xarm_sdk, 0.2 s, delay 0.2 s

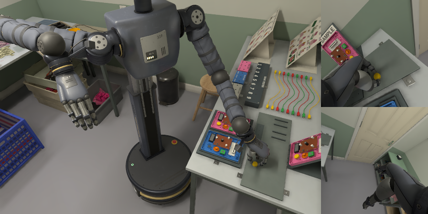R 331 -370 1265, 0 0 -100, 100 0 0, 96, tips 15 -12 123, 21 106 124, 4 106 125, -13 107 122, -28 104 102. L 602 210 829, 0 0 -100, -85 -53 0, 9, tips 15 -30 124, 16 -64 126, 7 -44 71, -10 -40 63, -21 -40 57. Base. Camera 900 -399 1740, -65 33 -68, 51 86 -7
right.set_servo_cartesian([330.6, -370.2, 1265.5, -179.9, 0.0, 90.0])
right.set_gripper_position(850)
right.move_thumb(14.9, -12.0, 123.1)
right.move_index(21.1, 105.7, 124.2)
right.move_middle(4.0, 106.3, 125.3)
right.move_ring(-12.5, 106.7, 121.6)
right.move_little(-28.2, 104.4, 102.2)
left.set_servo_cartesian([602.1, 209.7, 829.3, 179.8, 0.1, -57.7])
left.set_gripper_position(76)
left.move_thumb(15.1, -30.1, 124.4)
left.move_index(15.5, -63.7, 125.7)
left.move_middle(6.6, -43.6, 70.8)
left.move_ring(-9.5, -40.3, 62.8)
left.move_little(-21.0, -40.0, 57.0)
base.move(0.0, 0.0, 0.0)

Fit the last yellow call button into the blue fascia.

right.set_servo_cartesian([330.4, -370.0, 1265.6, -180.0, 0.0, 90.0])
left.set_servo_cartesian([572.3, 193.0, 871.0, 177.4, -0.5, -61.0])
left.set_gripper_position(0)
left.move_thumb(15.2, -34.6, 123.5)
left.move_index(16.0, -59.3, 124.7)
left.move_middle(6.6, -43.5, 69.5)
left.move_ring(-9.6, -41.0, 62.2)
left.move_little(-21.0, -40.2, 56.2)
